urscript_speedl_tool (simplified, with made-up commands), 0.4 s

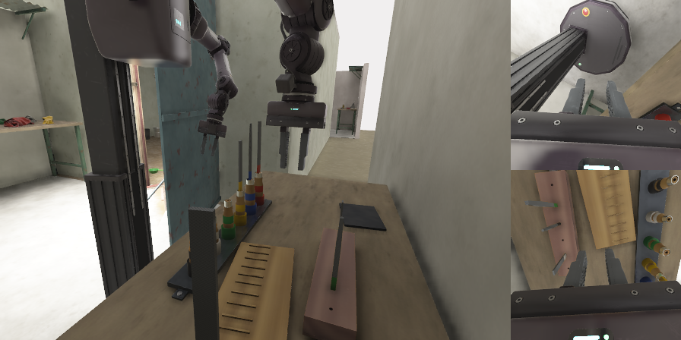R 79 130 502, -4 99 -10, -94 0 34, 26. L -190 223 1014, -20 96 -22, 98 21 5, 30. Base. Camera 379, 1 28 96, 100 -2 0

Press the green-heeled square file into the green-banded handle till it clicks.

right: speedl(in_tool([0.132, -0.176, 0.072, 0.00, 0.00, 0.00]), a=5)
right: rq_move(195)
left: speedl(in_tool([-0.001, 0.000, 0.000, 0.00, 0.00, 0.00]), a=5)
left: rq_move(186)
set_base([0.000, 0.000, 0.000])
